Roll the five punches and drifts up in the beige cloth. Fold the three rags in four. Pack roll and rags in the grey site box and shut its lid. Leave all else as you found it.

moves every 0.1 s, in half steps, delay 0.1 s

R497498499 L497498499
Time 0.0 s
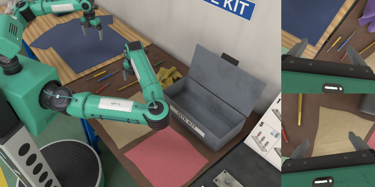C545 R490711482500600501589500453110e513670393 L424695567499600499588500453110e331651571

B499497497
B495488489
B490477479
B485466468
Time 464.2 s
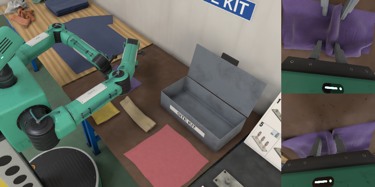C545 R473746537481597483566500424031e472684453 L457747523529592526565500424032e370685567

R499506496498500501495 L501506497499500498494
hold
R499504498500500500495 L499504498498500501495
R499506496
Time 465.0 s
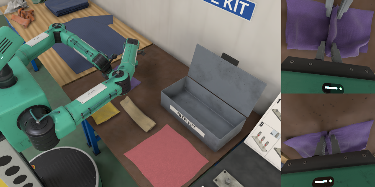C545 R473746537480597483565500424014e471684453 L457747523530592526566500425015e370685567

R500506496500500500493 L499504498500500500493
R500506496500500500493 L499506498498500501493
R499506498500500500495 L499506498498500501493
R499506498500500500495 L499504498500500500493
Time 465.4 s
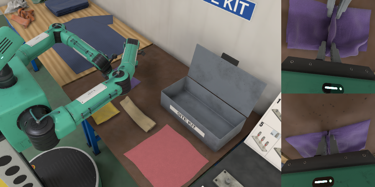C545 R473746536480597483565500424003e472684453 L458747522530592526566500425014e370685567

L499506498500500500493
hold
L497504499
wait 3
R499500498 L499500498
R499494498 L499494498
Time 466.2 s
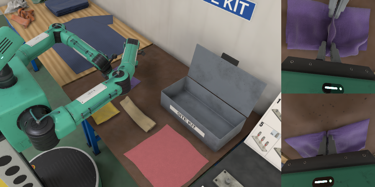C545 R473746536480597483565500424003e472684453 L458747522530592526566500425013e370685567

R499484498500498500500 L497484499501500502495
R499472496 L497476499501500502495
R499464496 L497466497
R499462498 L499464496
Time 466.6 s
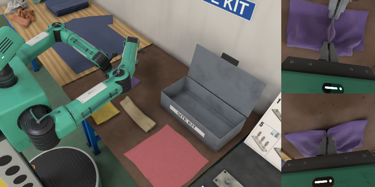C545 R473742536480597483566500425003e472683453 L458743523529592526566500425004e370683567

R499466498500498500500 L499466498e503480501
R501470497e492490507 L499470496500498500500e502480499
R501478497e493492505 L499478496500498500490
R499486496 L499484498
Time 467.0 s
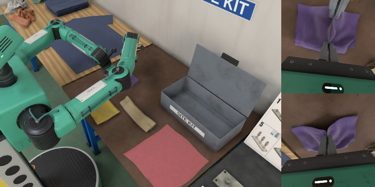C545 R473735536480597483567500425003e472679453 L457736523529592526566500425004e369679567

R499490498 L499490498
hold
hold
hold
hold
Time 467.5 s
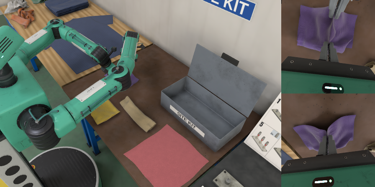C545 R473734537480597483567500425003e472677453 L458735523529592526566500425004e369678567

R499488496 L497488497
R497476497 L495478498
R495464498 L493464498500502500500
R493456498 L493454498
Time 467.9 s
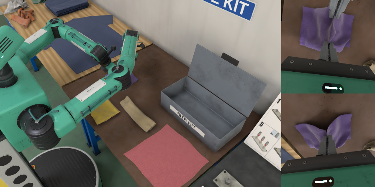C545 R472731536480596482567500425003e472676453 L457732523529592526566500425004e369677567

R492452497502502499500 L492452501
R490452497 L490454502
R487458501500502500500 L488462503500502500500
R483466507 L483466507
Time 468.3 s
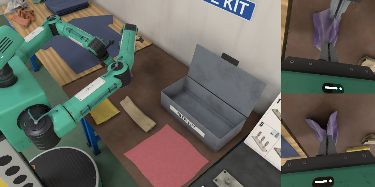C545 R470720537480597483566500424003e471670453 L455721524530592525565500424004e366672568

R478470511500502500500 L477468513500502500500e475480508
R474470515500504500500 L472472517501504502500
R472472515 L470472516
R472476515500502500500 L471476518500502500500
